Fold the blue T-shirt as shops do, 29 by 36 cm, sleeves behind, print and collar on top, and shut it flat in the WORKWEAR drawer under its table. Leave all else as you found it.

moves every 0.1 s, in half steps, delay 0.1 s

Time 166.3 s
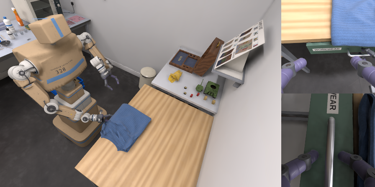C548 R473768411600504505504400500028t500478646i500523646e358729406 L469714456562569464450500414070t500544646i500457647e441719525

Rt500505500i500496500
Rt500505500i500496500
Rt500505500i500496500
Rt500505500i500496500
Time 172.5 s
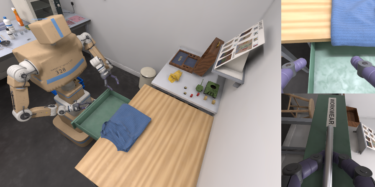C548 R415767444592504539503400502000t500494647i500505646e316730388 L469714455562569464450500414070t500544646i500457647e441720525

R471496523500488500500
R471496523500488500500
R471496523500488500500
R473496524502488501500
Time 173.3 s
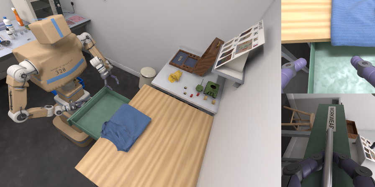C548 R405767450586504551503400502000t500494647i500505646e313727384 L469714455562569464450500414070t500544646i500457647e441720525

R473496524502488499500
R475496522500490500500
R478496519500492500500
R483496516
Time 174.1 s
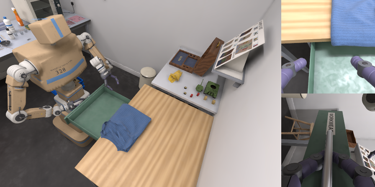C548 R399767454581504558503400502000t500494647i500505646e312726382 L469713455562569464450500414070t500544646i500457647e441720525

B495500500
B484500500
B471500500
B465500500
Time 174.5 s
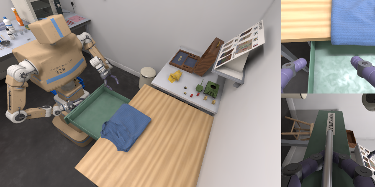C548 R398767454581504558503400502000t500494647i500505646e310726384 L467714456562570464450500414070t500544646i500457647e438720526

B470500500
B484500500
hold
hold
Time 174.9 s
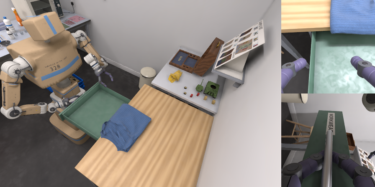C548 R386767461581504559503400503000t500494647i500505646e300726389 L455713463563569464450500414070t500544646i500457647e428720532

R499496504500500500500
Rt500514493i500483491
R497498503t500517491i500479489
hold
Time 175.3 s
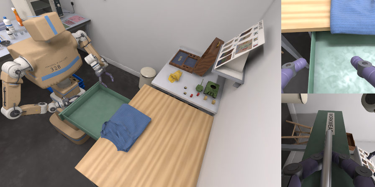C548 R386767461581503559503400502000t500495647i500505646e300726389 L457713462562569464450500414070t500544646i500457647e428720532

hold
Rt500515492i500483491
Rt500517491i500480489
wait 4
Rt500515492i500483490
Rt500508496i500492496
Rt500504498i500498499
Rt500503498i500498499
Le521484508
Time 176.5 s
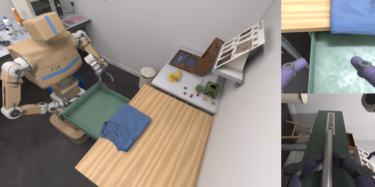C548 R386767462581503559503400502000t500495647i500507646e300726390 L457713462562569464450500414070t500544646i500457647e429720532

Le539468515
Le546460515
Rt500503498i500497499 Le542458512
Le540454507
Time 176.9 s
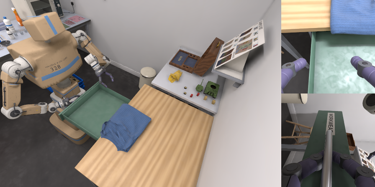C548 R387767462581503559503400502000t500494646i500507646e300726390 L457714462562569464450500413070t500544646i500457647e435714534

Rt500500498i500500499 L498498501501504498500e529468508
Rt500487501i500513501 L498500501502510492500e510492515
Rt500473501i500528502 L498504501502516486500
Rt500467500i500532501 L498504501502518484500
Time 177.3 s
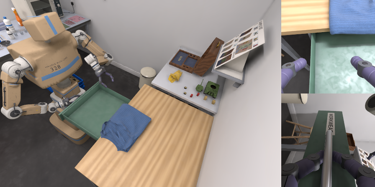C548 R386767462581503559503400502010t500487646i500513646e300726390 L457714462563567462446503416070t500544646i500457647e441708537

Rt500477499i500523500 L498506501502518484500
Ri500511499 L498506501502518484500
Rt500498500 L498506501502518484500
L498506501502518484500
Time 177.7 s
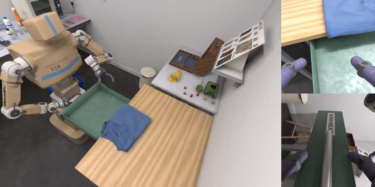C548 R386767462581503559503400502064t500459646i500540647e300726390 L457715462565561455436512424070t500544646i500457647e441709543

L498506501502518484500
Ri500499500 L499506502502518484500
Rt500501500 L500506500502518484500
L498508499502520484500
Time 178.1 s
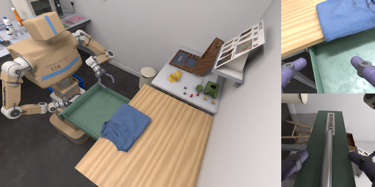C548 R386767462581503559503400502064t500460646i500540647e300726390 L457717462566554448429521433070t500544646i500457647e442708549

R495498495 L498508499502518484500
R486498484 L498508499502518484500
R472498465 L499506498500518484500
R459498445 L497508497500520484500
